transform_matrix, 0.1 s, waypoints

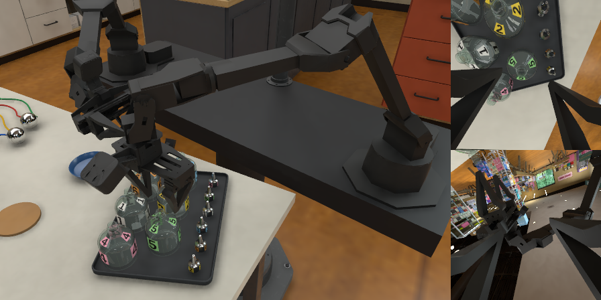R 444 78 209, 7 100 7, -99 6 10, 66. L 504 195 124, -2 3 -100, -3 100 3, 66. Camera 788 572 564, -63 -51 -59, -63 78 0
right matrix: -0.097 -0.993 0.065 0.444 0.075 0.058 0.996 0.078 -0.992 0.101 0.069 0.209; gripper: 0.066
left matrix: -1.000 -0.026 -0.015 0.504 -0.026 0.999 0.026 0.195 0.015 0.026 -1.000 0.124; gripper: 0.066

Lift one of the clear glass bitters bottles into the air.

left matrix: -1.000 0.008 0.017 0.509 0.008 1.000 -0.010 0.186 -0.017 -0.010 -1.000 0.077
